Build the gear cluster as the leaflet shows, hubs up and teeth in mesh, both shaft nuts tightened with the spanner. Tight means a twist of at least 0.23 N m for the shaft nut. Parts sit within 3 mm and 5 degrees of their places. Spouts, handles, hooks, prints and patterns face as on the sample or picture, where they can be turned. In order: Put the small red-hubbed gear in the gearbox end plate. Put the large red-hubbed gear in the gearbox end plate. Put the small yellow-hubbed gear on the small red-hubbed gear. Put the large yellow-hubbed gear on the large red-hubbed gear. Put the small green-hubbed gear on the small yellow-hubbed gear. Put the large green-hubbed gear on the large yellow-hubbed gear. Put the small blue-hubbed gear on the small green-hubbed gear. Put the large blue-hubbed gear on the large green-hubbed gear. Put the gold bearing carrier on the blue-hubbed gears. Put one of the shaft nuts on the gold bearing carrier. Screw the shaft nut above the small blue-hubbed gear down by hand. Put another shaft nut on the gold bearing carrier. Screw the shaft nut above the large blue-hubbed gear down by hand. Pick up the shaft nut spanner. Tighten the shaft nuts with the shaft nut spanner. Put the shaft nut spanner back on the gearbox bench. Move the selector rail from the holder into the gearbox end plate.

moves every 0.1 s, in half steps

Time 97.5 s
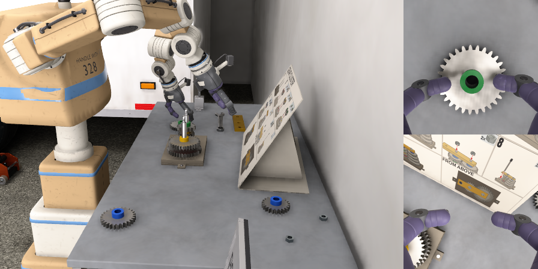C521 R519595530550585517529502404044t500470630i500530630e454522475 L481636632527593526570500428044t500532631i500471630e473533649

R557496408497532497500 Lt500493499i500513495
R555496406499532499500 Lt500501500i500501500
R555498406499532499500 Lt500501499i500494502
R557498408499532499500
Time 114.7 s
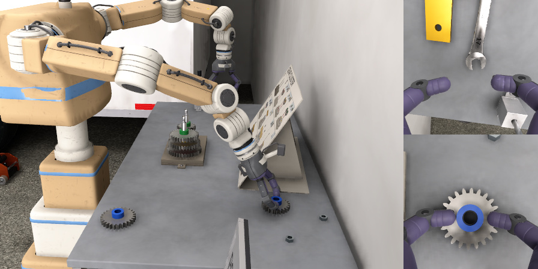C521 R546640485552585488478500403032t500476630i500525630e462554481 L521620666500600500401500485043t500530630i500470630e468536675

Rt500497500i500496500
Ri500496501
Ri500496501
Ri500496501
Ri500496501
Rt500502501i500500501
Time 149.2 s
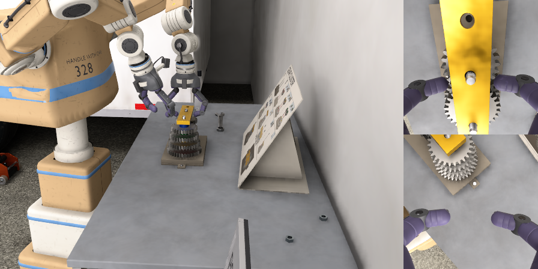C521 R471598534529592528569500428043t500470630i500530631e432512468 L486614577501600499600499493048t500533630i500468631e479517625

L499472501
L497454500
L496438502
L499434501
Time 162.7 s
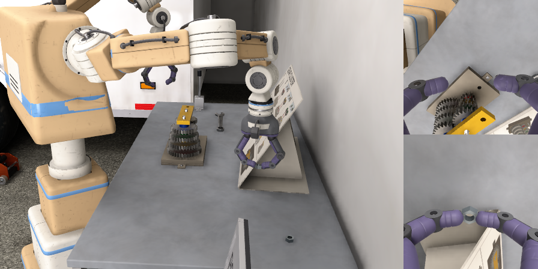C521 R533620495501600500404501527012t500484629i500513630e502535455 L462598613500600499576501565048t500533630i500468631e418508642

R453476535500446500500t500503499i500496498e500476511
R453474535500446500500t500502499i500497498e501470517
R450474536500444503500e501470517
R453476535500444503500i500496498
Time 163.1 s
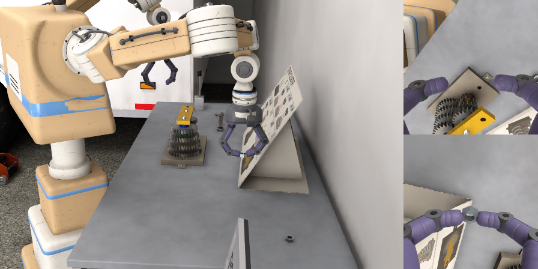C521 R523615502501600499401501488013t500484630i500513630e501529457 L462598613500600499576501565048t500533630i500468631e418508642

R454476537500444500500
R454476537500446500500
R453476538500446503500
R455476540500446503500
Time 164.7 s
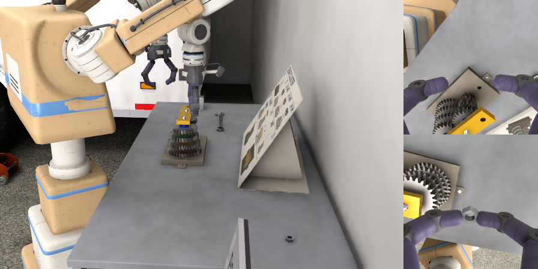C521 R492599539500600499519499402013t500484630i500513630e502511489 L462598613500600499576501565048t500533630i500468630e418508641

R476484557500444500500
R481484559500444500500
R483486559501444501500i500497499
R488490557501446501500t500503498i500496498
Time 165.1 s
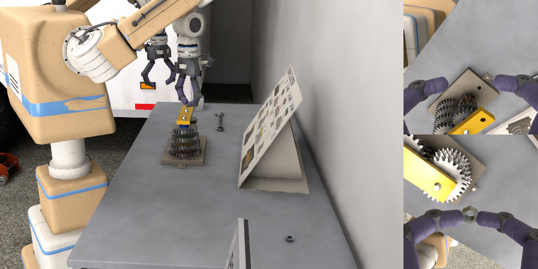C521 R488596551500600499556499417013t500484630i500513630e498508501 L462598613500600499576500565048t500533630i500468631e418508641

R491492560503444500500t500502499i500497499
R493492560501444499500t500503498i500495498
R495494558500444500500t500504498
R493496560500444500500t500502499i500496499
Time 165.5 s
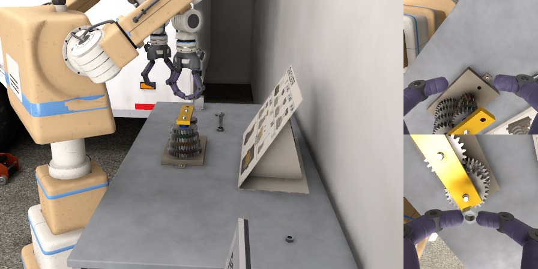C521 R487595564500600499584499446013t500484629i500513630e494507513 L462598613500600499576500565048t500533630i500468631e418508641

R493498560501444499500t500503499i500495498
R495502558503444500500t500502499i500496498
R495512553501444501500
R496522545500448500500
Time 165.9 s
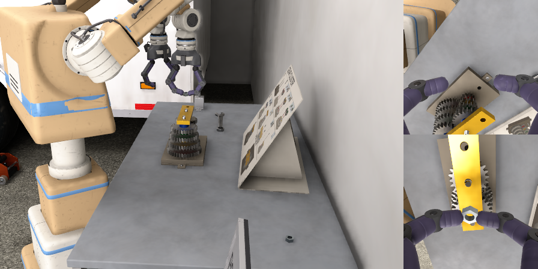C521 R486597576500600499599500485013t500484630i500513630e489508524 L462598614500600499576500565048t500533630i500468630e418508642

R497526530501462499500
R498524514501480499500t500503498i500496498
R497514503503492500500t500503499i500497499
hold
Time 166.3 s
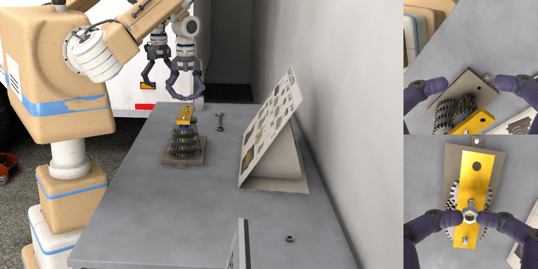C521 R486602581500600499600500503013t500484630i500513630e487510529 L462598614500600499576501565048t500533630i500468630e418508642

hold
hold
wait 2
R497498500
hold
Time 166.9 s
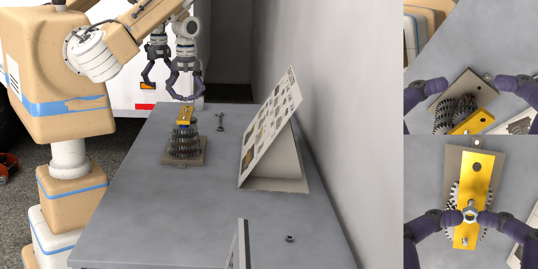C521 R486602581500600500600500503013t500484630i500514630e487511528 L462598614500600499576501565048t500533630i500468631e418508642

hold
hold
R498504484500492500500
R498510470500482500500e509494484
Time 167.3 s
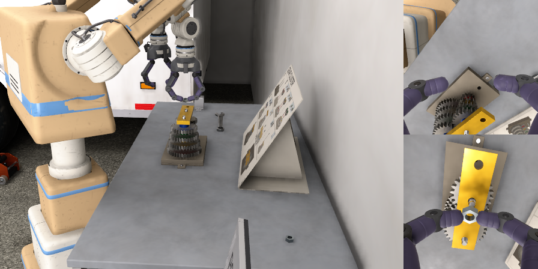C521 R486603579500600500600500507013t500484630i500514630e488511528 L462598614500600499576501565048t500533630i500468631e418508642

R499516458500472500500
R498520452500470500500
R499524460500476500500
R499526477500486500500
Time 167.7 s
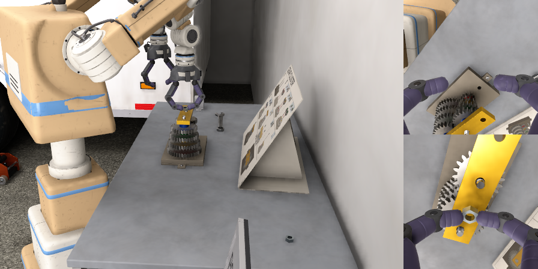C521 R486608571500600500597500526013t500484630i500514630e491510523 L462598613500600499576501565048t500533630i500468631e418508642

R498524490500494500500
R498518496
R497508497
hold
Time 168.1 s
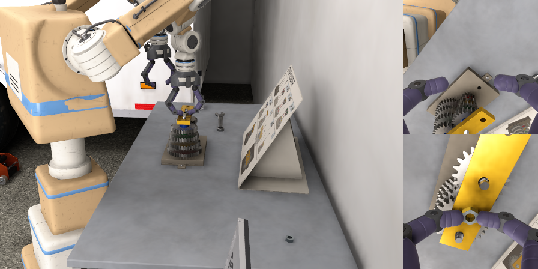C521 R486611570500600500596500527013t500484630i500514630e493512523 L462598614500600499576501565048t500533630i500468631e418508642

Ri500495498
R499500499t500503498i500494497
Rt500502499i500495498
Rt500501500i500498500
Rt500499500i500501500
Rt500497500i500504500
Rt500496500i500505500
hold
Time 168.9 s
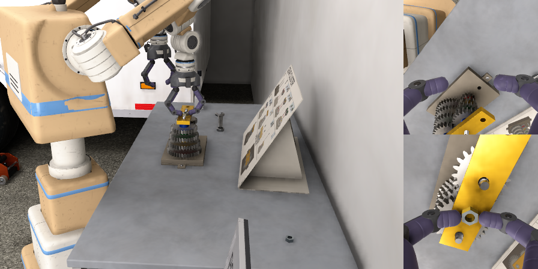C521 R486611570500600500596500527019t500481629i500517630e493512523 L462598614500600499576501565048t500533630i500468631e418508642

Rt500497501
Ri500502501
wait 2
Rt500505501i500497501
Ri500496501
Rt500505501
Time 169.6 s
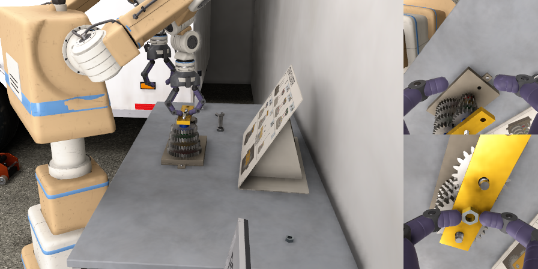C521 R486611570500600500596500527016t500483630i500516630e493512523 L462598613500600499576500565048t500533630i500468631e418508642

Rt500503500i500495500
Rt500500499i500498499
Rt500502498i500494497
Rt500504497i500491495
hold
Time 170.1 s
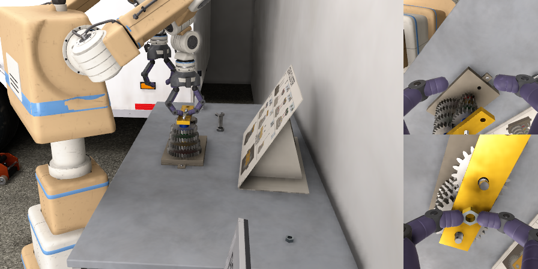C521 R486611570500600500596500527013t500484629i500514630e493512523 L462598614500600499576501565048t500533630i500468630e418508642

Rt500506498i500491496
hold
hold
R499488499
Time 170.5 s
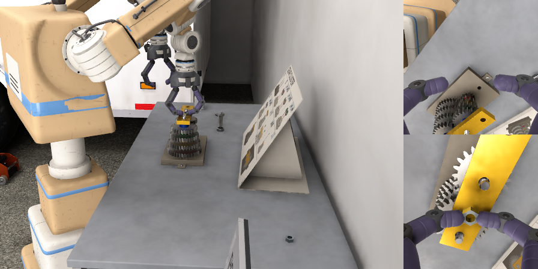C521 R486611570500600500596500527012t500485629i500514630e493512523 L462598613500600499576500565048t500533630i500468631e418508642

R499476501
R499466507
R499462516
R500470530
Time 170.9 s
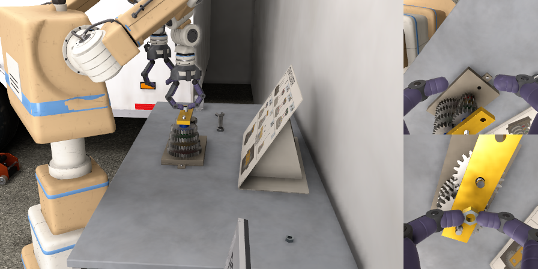C521 R486605572500600500596500527012t500485629i500514630e491509522 L462598613500600499576501565048t500533630i500468631e418508642

R498480540
R500488535
R499492524
R499494513
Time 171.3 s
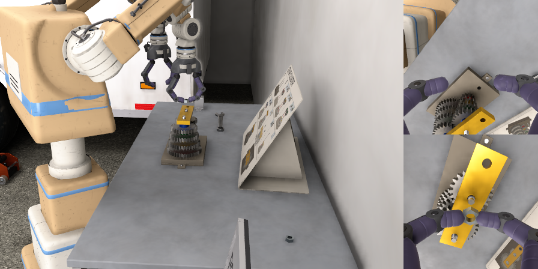C521 R486603579500600500596500527012t500485629i500514630e487509528 L462598614500600499576501565048t500533630i500468631e418508642

hold
hold
hold
R499506499500490500500
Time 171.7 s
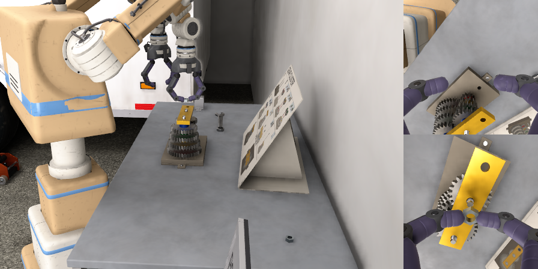C521 R486603580500600500596500528012t500485629i500514630e487509528 L462598614500600499576501565048t500533630i500468631e418508642

R497516497500482500500
R497522497500484500500
R497522497500490500500
R499520499500494500500
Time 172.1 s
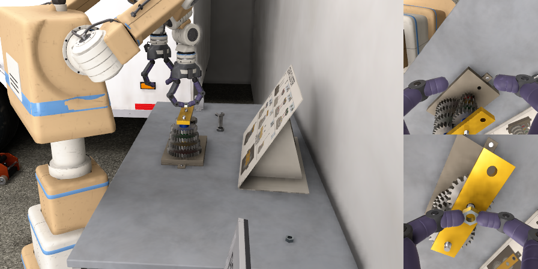C521 R486608580500600500593500538012t500485629i500514630e487511529 L462598614500600499576501565048t500533630i500468631e418508642

R499516499
hold
hold
R499498499
hold
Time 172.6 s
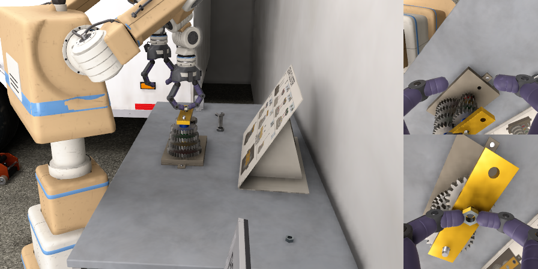C521 R486609580500600500593500538012t500485629i500514630e488513530 L462598613500600499576500565048t500533630i500468631e418508642

R499498499500504500500
R499498499500520500500
R499498499500540500500
R499498499501572499500
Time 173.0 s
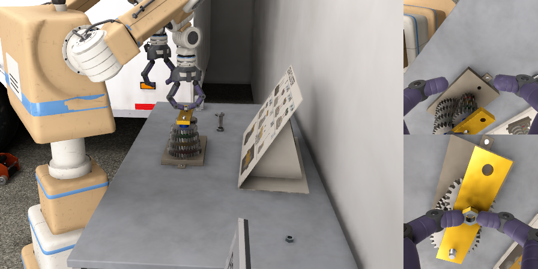C521 R486609580500600500598500519012t500485630i500514630e489513530 L462598614500600499576501565048t500533630i500468630e418508642

R499498499500600500500
R499498499500612500500
R499498499500614500500
R499498499500614500500
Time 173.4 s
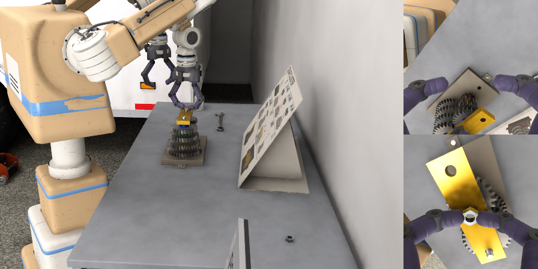C521 R486609580500600500582500443012t500485630i500513630e492517529 L462598613500600499576500565048t500533630i500468631e418508642

R499500499500616500500
R499500499500614500500
R499498499500614500500e500506503
R499498499500614500500
